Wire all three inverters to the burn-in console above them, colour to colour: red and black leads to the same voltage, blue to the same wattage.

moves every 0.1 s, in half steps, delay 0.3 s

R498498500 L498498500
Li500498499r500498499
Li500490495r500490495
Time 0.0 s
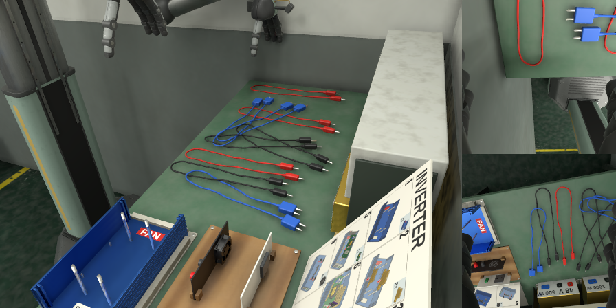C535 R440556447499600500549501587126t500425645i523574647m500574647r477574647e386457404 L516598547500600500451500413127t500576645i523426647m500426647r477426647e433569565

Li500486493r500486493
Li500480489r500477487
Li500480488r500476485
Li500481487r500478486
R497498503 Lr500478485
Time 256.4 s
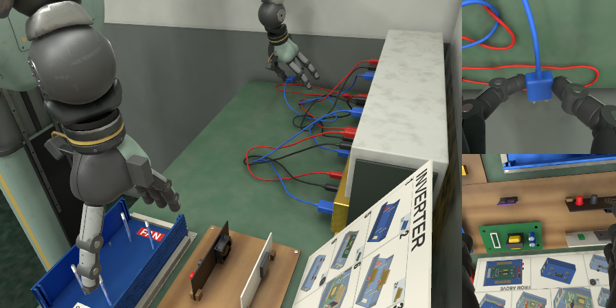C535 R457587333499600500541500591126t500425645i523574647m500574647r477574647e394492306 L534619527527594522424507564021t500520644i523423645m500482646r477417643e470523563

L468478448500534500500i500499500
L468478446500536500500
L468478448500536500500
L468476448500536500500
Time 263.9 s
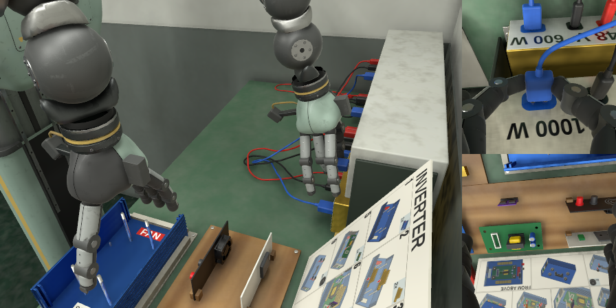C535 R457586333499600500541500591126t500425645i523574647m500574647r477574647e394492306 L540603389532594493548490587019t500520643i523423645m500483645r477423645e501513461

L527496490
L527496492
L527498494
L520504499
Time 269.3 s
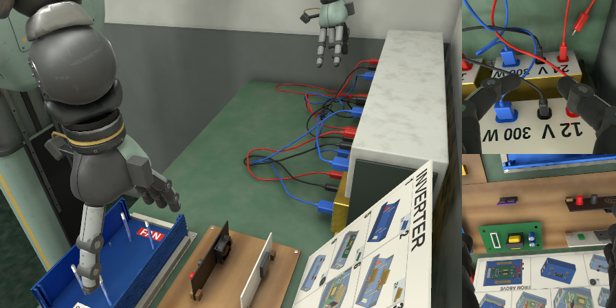C535 R457587333499600500541500591126t500425645i523574647m500574647r477574647e393492306 L571595513524597491554494584035t500527645i523398630m500475646r477403634e486511547

L517584522
L511578508r500496497
L505564503r500497498
L502542502r500496497
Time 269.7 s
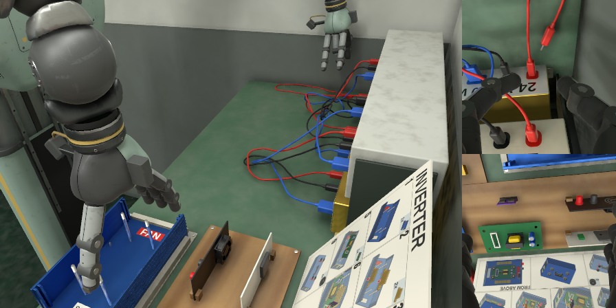C535 R458587333499600500541501591126t500425645i523574647m500574647r477574647e393492306 L577609524523597491555495584035t500527645i523398630m500475646r477401632e490516544

L500520500r500499499
hold
hold
hold
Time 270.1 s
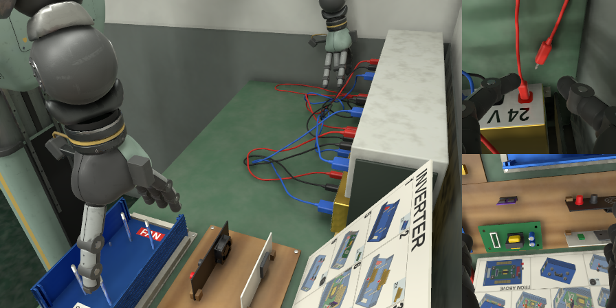C535 R458587333499600500541501591126t500425645i523574647m500574647r477574647e393492306 L579619525523597491555495584035t500527645i523398630m500475646r477398630e492521541

hold
hold
L497496496
Le507494493
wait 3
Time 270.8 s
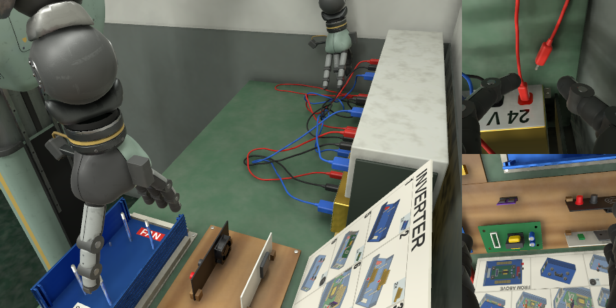C535 R458587333499600500541501591126t500425645i523574647m500574647r477574647e393492306 L579619525523597491555495584035t500527645i523398630m500475646r477398629e492521541

L500512502502500500500t500498500m500501500
L503530504t500495500m500505500
L505540503502502500500t500495500
L507542503t500498500m500501500
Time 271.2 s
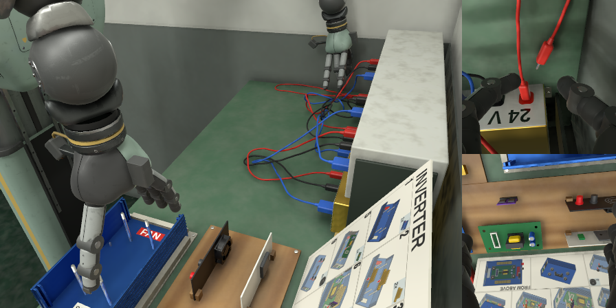C535 R458587333499600500541501591126t500425645i523574647m500574647r477574647e393492306 L579619525523597491555494584035t500527645i523398630m500475646r477398629e492521540

L504540501500502498500t500491497i500501501m500512496r500502502
L500536500t500499500i500500499m500501500r500500499
L496528503t500495499i500501500m500507498r500501501
L498520500t500502501i500499499m500496502r500500499
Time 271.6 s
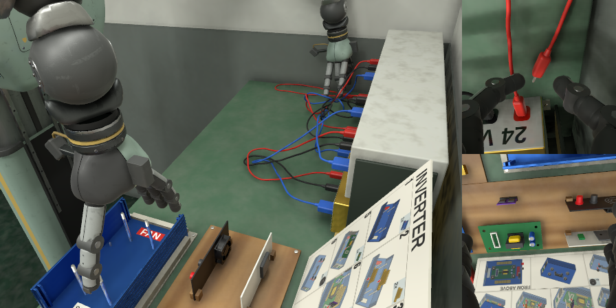C535 R458587333499600500541501591126t500425645i523574647m500574647r477574647e393492306 L580629525523597492555494583027t500523645i523398630m500479646r477398629e495526536

L498510500i500496496r500498498
L496504501502500500500i500496496r500499499
Li500496496r500500499
L496502501t500501501r500499499
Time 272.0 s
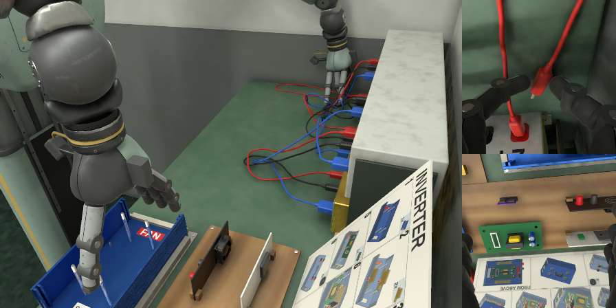C535 R457587333499600500541500591126t500425645i523574647m500574647r477574647e393492306 L581634525524597491556494583019t500520644i523401632m500483646r477397629e495529534

Li500496496
L498500500r500499498
L502498500r500500499
L502500500m500499500r500500499
L500502502r500499498
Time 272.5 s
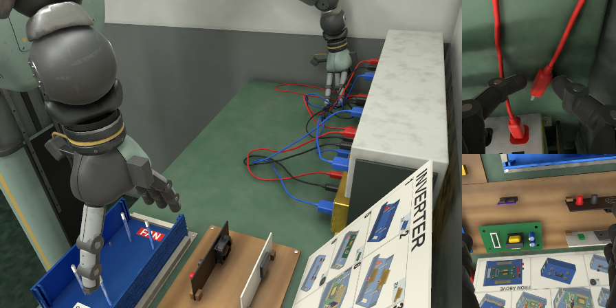C535 R457587333499600500541500591126t500425645i523574647m500574647r477574647e393492306 L581634525523597491556494583024t500522645i523400632m500481647r477396628e496529534

L498502502r500499498
Lt500499499r500499498
Lr500499497
Lr500498496
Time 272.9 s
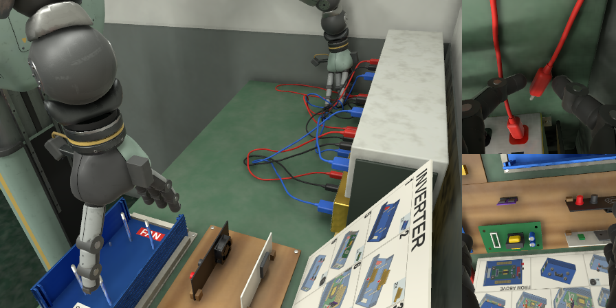C535 R457587333499600500541500591126t500425645i523574647m500574647r477574647e393492306 L581635525523597491556494583024t500522645i523401632m500480647r477396628e496530533

Lt500498500i500497497m500501500r500500499
L496498503t500496500m500505500r500501501
L494498503t500496500
Lt500495500m500505500
Lt500496500m500505500
Lt500496500m500505500
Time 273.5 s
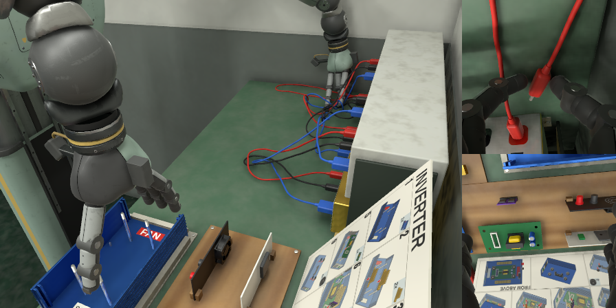C535 R457587333499600500541500591126t500425645i523574647m500574647r477574647e393492306 L581635525523597491556494583018t500518645i523401633m500484647r477397628e496530534

Lt500495498m500509497r500501501
Lt500481491i500499499m500529485r500504503
L496496503t500469482i500502501m500543469r500507506
L494480503t500466479i500505504m500546463r500509508
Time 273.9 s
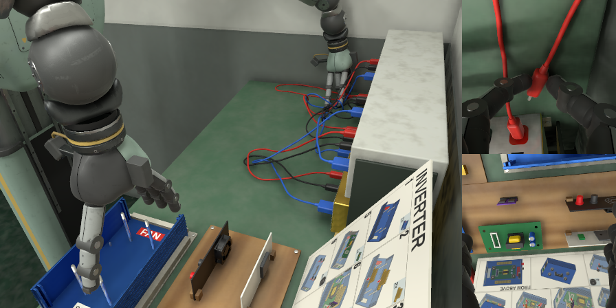C535 R457587333499600500541500591126t500425645i523574647m500574647r477574647e393492306 L581635525523597491556494583012t500516645i523401633m500486647r477397628e496530534

L491462505t500468480i500505504m500546464r500510508
L484440504i500503502r500508506
L482420503i500502501r500507505
L480404501i500502501r500506504
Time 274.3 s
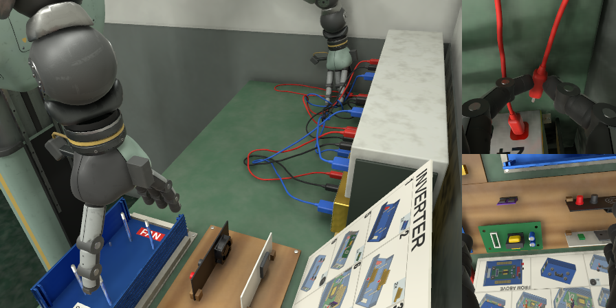C535 R458587333499600500541500591126t500425645i523574647m500574647r477574647e393492306 L580631526523597492556494583007t500513643i523408638m500488646r477403634e495527536

L478396501i500504502r500506504e476448532
L476394501i500505503r500505503
L475398496i500506503
L471416468498498500500
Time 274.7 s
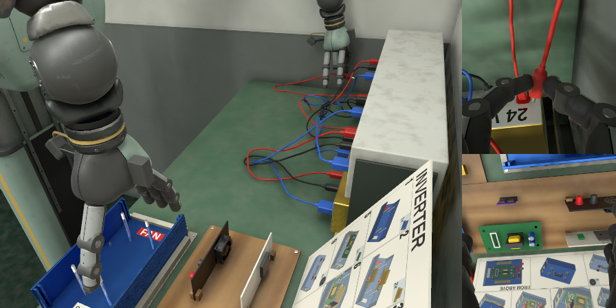C535 R458587333499600500541501591126t500425645i523574647m500574647r477574647e393492306 L577612527524597492556493583007t500512643i523411640m500488646r477411640e489517545

L467438438494496501500i500504502r500503501
L468466416492496499500i500504502
L470486403492496499500i500504502r500503502
L469498399492496499500r500504502
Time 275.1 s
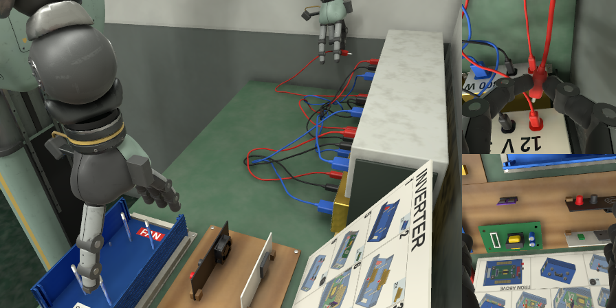C535 R457587333499600500541501591126t500425645i523574647m500574647r477574647e393492306 L571594521524597491555495584007t500512643i523417643m500488646r477415642e484512550

L469498397492496499500e516494482
L469498397490496499500i500502501r500501500e517494479
L469498399490496499500r500501500e519496477
L469500399490496499500r500502500e520494473
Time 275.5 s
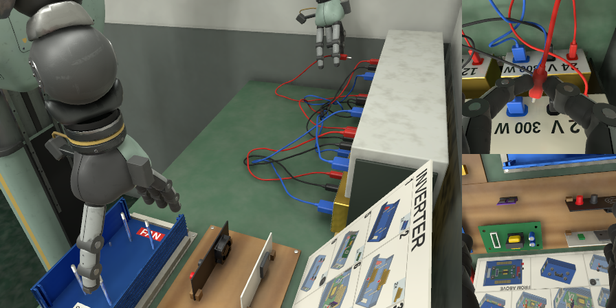C535 R458587333499600500541501591126t500425645i523574647m500574647r477574647e393492306 L565593499525596486552499586007t500512643i523421645m500488646r477420645e485511549

L474500403490496499500
L490514417492496499500
L511528434
L523534460
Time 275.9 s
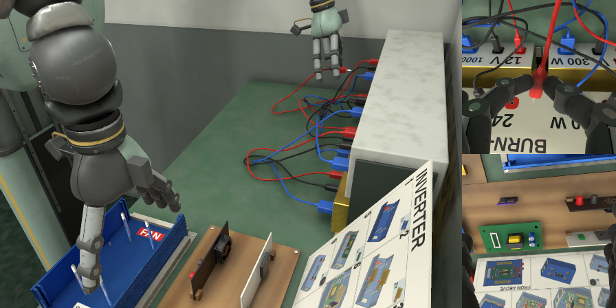C535 R457587333499600500541501591126t500425645i523574647m500574647r477574647e393492306 L559593477527594480549505587007t500512643i523422645m500488646r477422645e489510544

L523530480
L513516494
hold
hold
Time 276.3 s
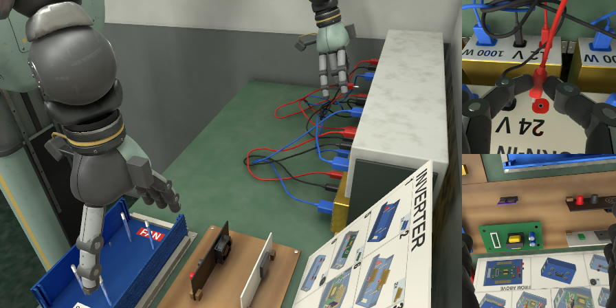C535 R458587333499600500541500591126t500425645i523574647m500574647r477574647e393492306 L563600467527594479548506588007t500512643i523422645m500488646r477423645e494512536

hold
hold
L508500497500492502500
L513502494503484506500
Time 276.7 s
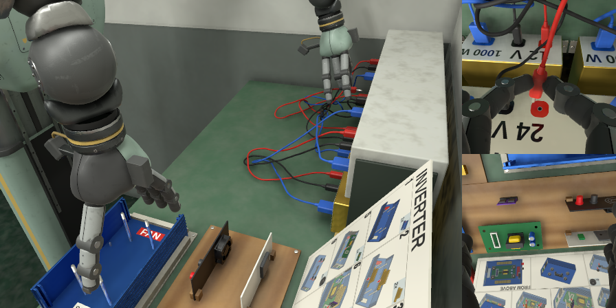C535 R457587333499600500541500591126t500425645i523574647m500574647r477574647e393492306 L563601467527594478548506588007t500512643i523422645m500488646r477423645e495512535

L517500491503480508500
L517500491503482508500
L513498492503488506500
L509498495
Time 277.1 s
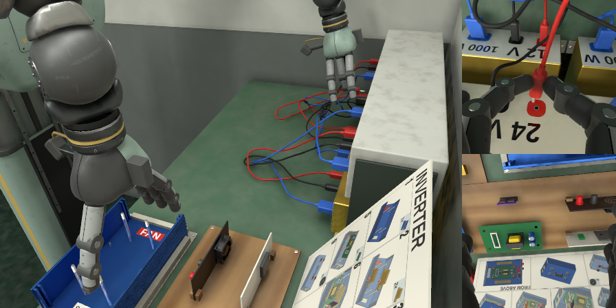C535 R458587333499600500541500591126t500425645i523574647m500574647r477574647e393492306 L566601466526595482539507592007t500512643i523422645m500488646r477423645e497512530

L508498497
L506498499
L506498497
L506498497
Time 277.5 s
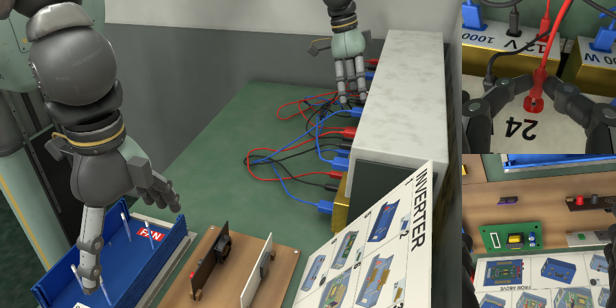C535 R457587333499600500541500591126t500425645i523574647m500574647r477574647e393492306 L569601465524596485534506594007t500512643i523422645m500488646r477423645e500512525

L502498498
hold
hold
L507500495
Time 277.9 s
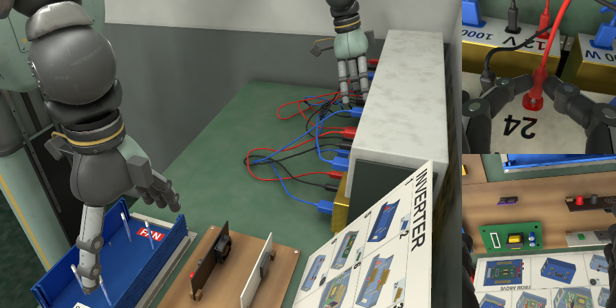C535 R457587333499600500541500591126t500425645i523574647m500574647r477574647e393492306 L570601464524596485534506594007t500512643i523422645m500488646r477423645e500512524

L515500490
L522500487
L528500482
L528500482
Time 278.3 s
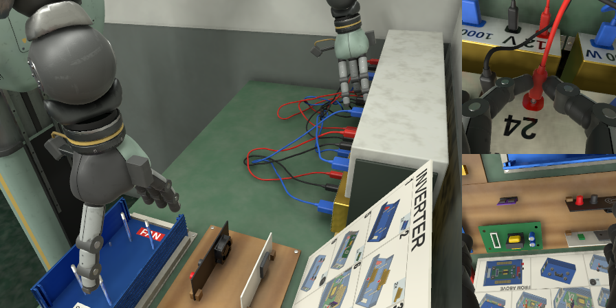C535 R457586333499600500541500591126t500425645i523574647m500574647r477574647e393492306 L571602464523596485534506594007t500512643i523422645m500488646r477422644e501512523

hold
hold
L524500484
L524500484499492496500
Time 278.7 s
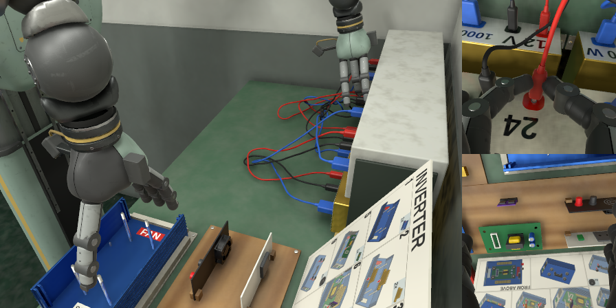C535 R457586333499600500541500591126t500425645i523574647m500574647r477574647e394492307 L571602464522596484537506593007t500512643i523422645m500488646r477422644e501513520

L526500482
L525502480
hold
hold
L529504478
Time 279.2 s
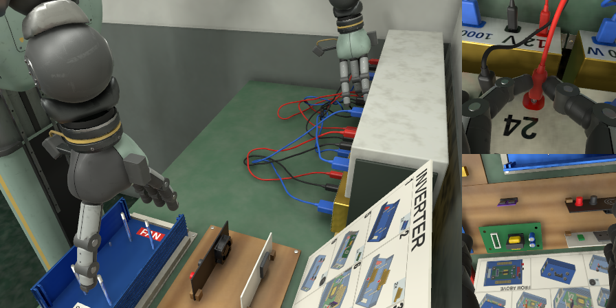C535 R457586333499600500541500591126t500425645i523574647m500574647r477574647e394492307 L571602464522596484538507592007t500512643i523422645m500488646r477422644e501513521

L531506475
L531504473
L529500474
L529498474
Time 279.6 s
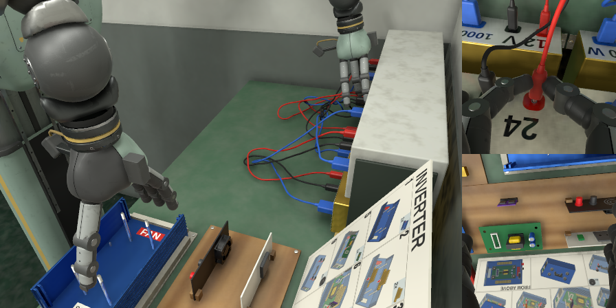C535 R456586334499600500541500591126t500425645i523574647m500574647r477574647e394492306 L572602464522596484538507592007t500512643i523422645m500488646r477422644e502513520

L531494475
L531494477
L531496479
L532498481
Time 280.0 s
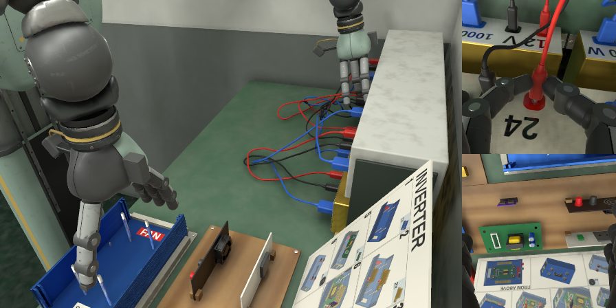C535 R457586334499600500541501591126t500425645i523574647m500574647r477574647e394492306 L572602464522596484538506592007t500512643i523422645m500488646r477423644e502513520

L532502481
L531502477
hold
L531502475
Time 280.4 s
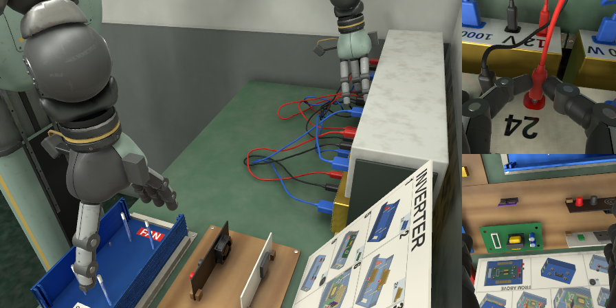C535 R456586333499600500541500591126t500425645i523574647m500574647r477574647e394492306 L572602464522596484539506592007t500512643i523422645m500488646r477422644e502513520

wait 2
L533504475
L534506473
L534504471
L534502469
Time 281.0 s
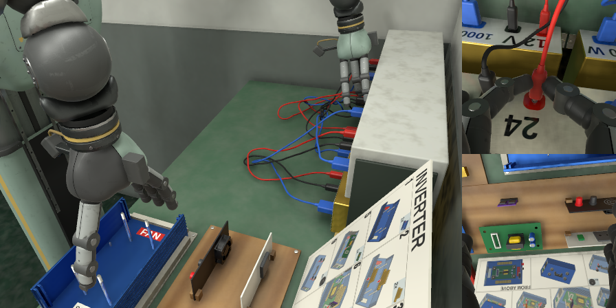C535 R456586333499600500541500591126t500425645i523574647m500574647r477574647e394492306 L572602464522596484539506592007t500512643i523422645m500488646r477422644e502513520

L534498471
L534496473
L535496475
L535496477e507496477
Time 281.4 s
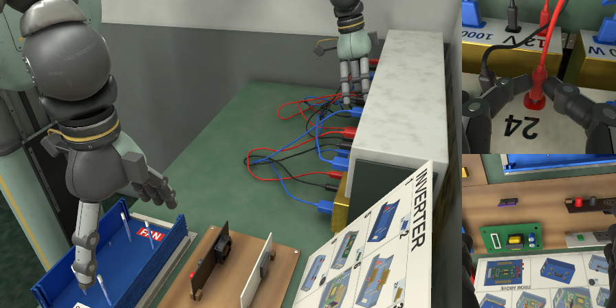C535 R456586334499600500541501591126t500425645i523574647m500574647r477574647e394492306 L572602464522596484539507592007t500512643i523422645m500488646r477423645e502513519

L537500476e508496473
L537502476
L535502475
L534502473
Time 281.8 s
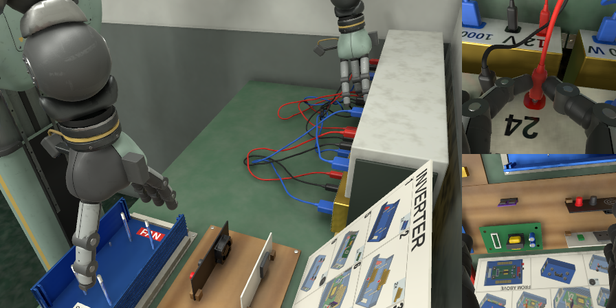C535 R456586333499600500541500591126t500425645i523574647m500574647r477574647e394492306 L572602464522596484539506592007t500512643i523422645m500488646r477423644e502512519

hold
hold
hold
L525502480t500484493m500527486
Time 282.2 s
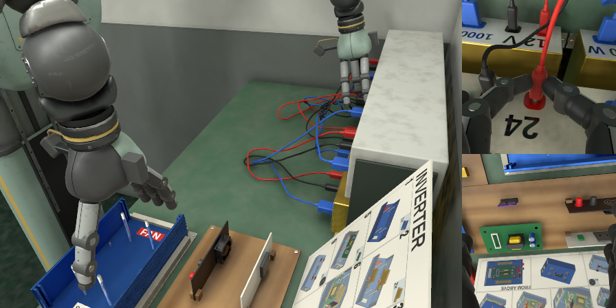C535 R456586334499600500541501591126t500425645i523574647m500574647r477574647e394492306 L572602464522596484539506592007t500512643i523422645m500488646r477423644e502512519

L516500486t500499500m500501500
L507498493t500501500m500500501
L498498498498490498500m500499500
L488498502497498494500t500500499
L480496505497506492500t500501500i500498499m500499499r500498499
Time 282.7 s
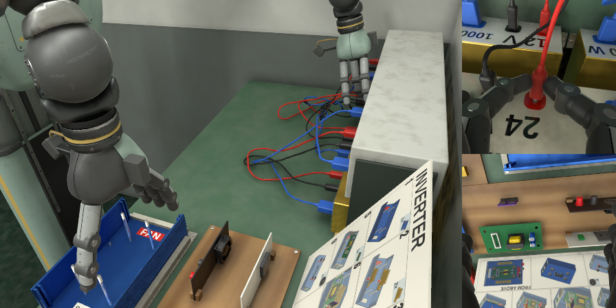C535 R457586333499600500541500591126t500425645i523574647m500574647r477574647e394492306 L572602464523596484539506592010t500514643i523422645m500486647r477423645e501512522

L471496508497512492500t500502500i500495498m500497499r500494497
L469496511497514492500r500495498
L481496507497510494500
L492498503t500501500i500494496r500493497
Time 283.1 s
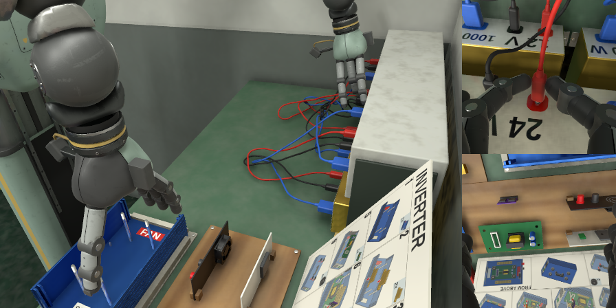C535 R458587332499600500542500591126t500425645i523574647m500574647r477574647e393492306 L569602464526594480544506590014t500516643i523420645m500485646r477421644e498513529

Lt500501501i500490493r500487493
Lt500502501i500485490r500485490
Li500487491r500487491
Lt500502501i500490493m500500501r500492493
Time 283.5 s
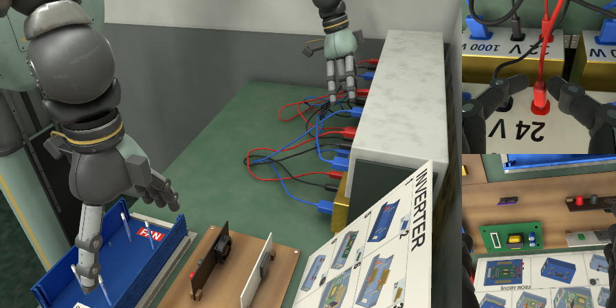C535 R457587333499600500541500591126t500425645i523574647m500574647r477574647e393492306 L566602465528594478548506587017t500517643i523413641m500483646r477412640e496513533

L496498503i500495496r500495496
Lr500498498
L498500502i500498498r500496496
Lr500497497
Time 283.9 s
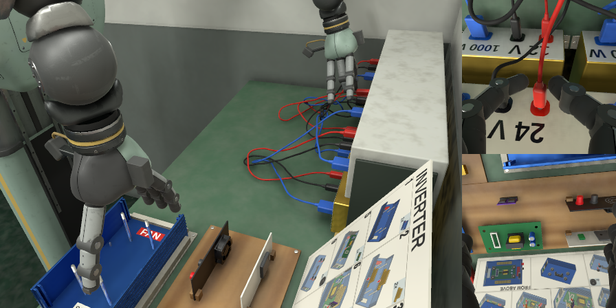C535 R457587333499600500541500591126t500425645i523574647m500574647r477574647e393492306 L566602466528594478548506588019t500519644i523400631m500482647r477400632e496513533

Li500498498r500496497
hold
Lt500497500i500498498m500504499r500498498
L498500498t500496500m500506499
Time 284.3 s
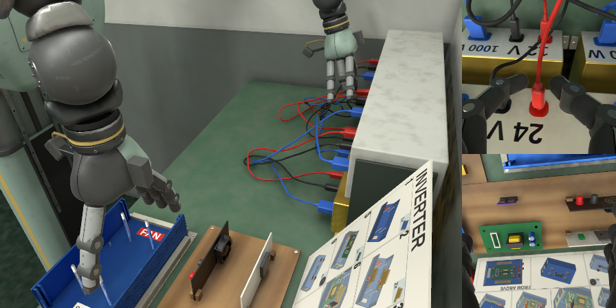C535 R458587333499600500541500591126t500425645i523574647m500574647r477574647e393492306 L566602466527594478548506588019t500519645i523400631m500482647r477400631e496513533

L500500498t500495500m500506500
Lt500495500m500505500
L500498498t500499500m500501500
Lt500492497i500498498m500512495r500502502
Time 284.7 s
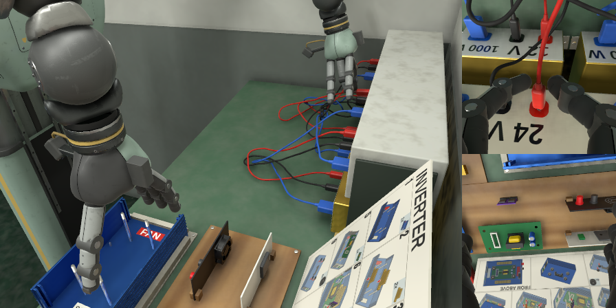C535 R457587333499600500541500591126t500425645i523574647m500574647r477574647e393492306 L566602466527594478548506588011t500516645i523400632m500487646r477398629e496513533

L502496498t500499500i500497497m500501500r500499500
L508494497t500496499m500506498r500501500
L513494494t500491496i500500499m500513494r500503503
L517496490t500485493i500504503m500522488r500506505
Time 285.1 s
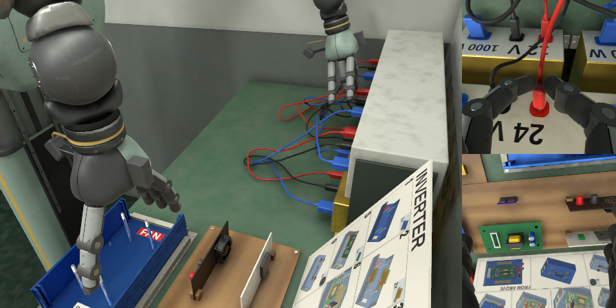C535 R457587333499600500541500591126t500425645i523574647m500574647r477574647e393492306 L567602465527594478548506588002t500512644i523401632m500492645r477398630e496513532

L520496485t500486494i500506504m500520490r500507505
L522494485t500489496i500504503m500517492r500507505
L524492484t500489495i500502501m500518491r500507505
L524492486t500490496m500517492r500507504
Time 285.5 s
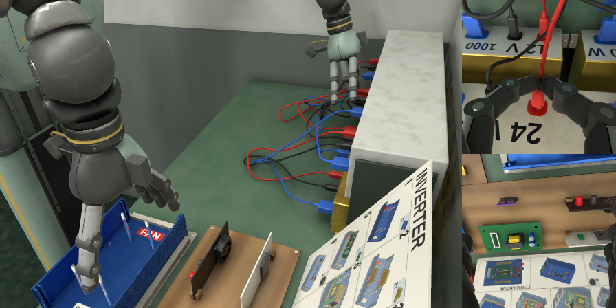C535 R457586333499600500541500591126t500425645i523574647m500574647r477574647e394492306 L568603465526594479548506588000t500510643i523408638m500493645r477404635e498513530

L524492486497500496500i500499500m500516492r500507504
Lt500491496m500515493r500506504
Lr500507504
Lt500494498i500500499m500512495r500505503
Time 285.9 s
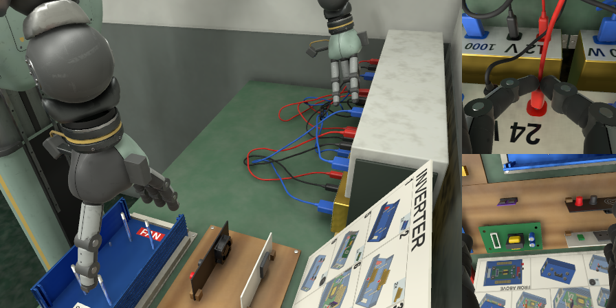C535 R457586333499600500541500591126t500425645i523574647m500574647r477574647e394492306 L568602465525594479548506588000t500510643i523413641m500492645r477413641e498513529

Lt500498499m500506498r500500499
L524492482r500496497
L525492478t500497499m500507497r500494496
L525492476t500496499m500509497
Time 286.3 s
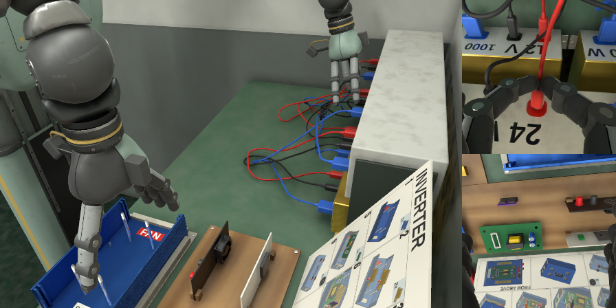C535 R457586333499600500541500591126t500425645i523574647m500574647r477574647e394492306 L568602465525595479548506588000t500510643i523412640m500492645r477419644e498513528

L525490474t500495498m500510496r500497498
L525486476t500494498m500511496r500498499
L525484478t500493498m500512495
L520488485t500495499i500499500m500509497
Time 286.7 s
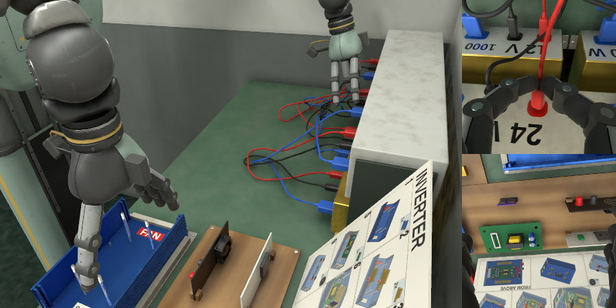C535 R457586333499600500541501591126t500425645i523574647m500574647r477574647e394492306 L568603465525595480547506588001t500511643i523412640m500492645r477413640e499513528

L520490487t500497500i500497498m500506498r500498499
L521492489i500496498r500496498
L521496489e505496489
L520498487i500497498r500497498e505496489
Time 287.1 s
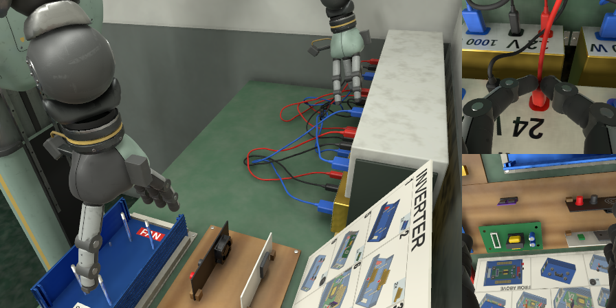C535 R457586333499600500541500591126t500425645i523574647m500574647r477574647e394492306 L569601464525595480547506588002t500510643i523411639m500492645r477411639e499513528

L520498483e505498489
Li500498499
Li500500499
hold
